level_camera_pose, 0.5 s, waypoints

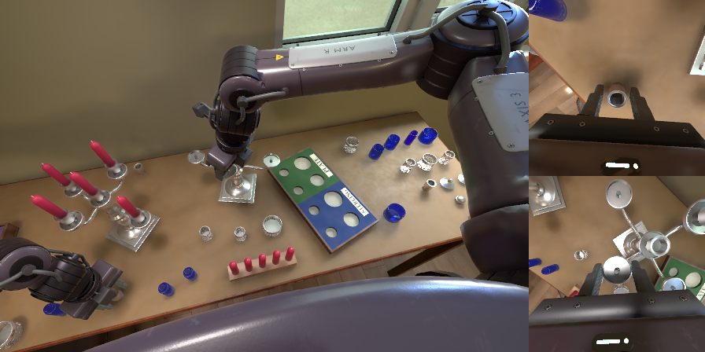R -92 501 359, -22 97 14, 53 0 85, 46. L -379 692 98, 0 100 0, 42 0 91, 42. Base. Camera 1497, 0 83 56, 100 0 0
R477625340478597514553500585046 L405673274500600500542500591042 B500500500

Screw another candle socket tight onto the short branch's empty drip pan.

R477626340478597514553500585039 L405673274500600500542500591020
